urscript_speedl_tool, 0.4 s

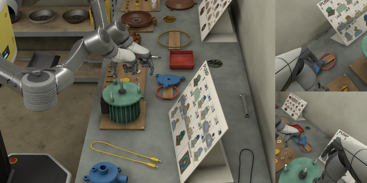R -92 1005 1499, -8 98 18, 96 2 29, 44, tips 12 11 134, 16 94 136, 7 47 81, -11 43 71. L -26 1153 1717, 2 100 -8, -100 2 9, 44, tips 12 -8 134, 16 -90 136, 6 -47 80, -11 -44 71. Base. Camera 1246, -2 59 81, 100 4 0

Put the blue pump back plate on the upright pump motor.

speedl(in_tool([0.009, -0.012, -0.002, -0.03, -0.62, 0.22]), a=5) # right
rq_move(201) # right
set_thumb([0.003, 0.026, 0.000]) # right
set_index([0.000, -0.035, 0.000]) # right
set_middle([0.000, 0.000, 0.000]) # right
set_ring([0.000, 0.000, 0.000]) # right
speedl(in_tool([-0.009, -0.123, 0.007, 0.02, -0.24, 0.33]), a=5) # left
rq_move(194) # left
set_thumb([0.004, -0.028, 0.000]) # left
set_index([0.000, 0.018, 0.000]) # left
set_middle([0.000, 0.000, 0.000]) # left
set_ring([0.000, 0.000, 0.000]) # left
set_base([0.000, 0.000, 0.000])
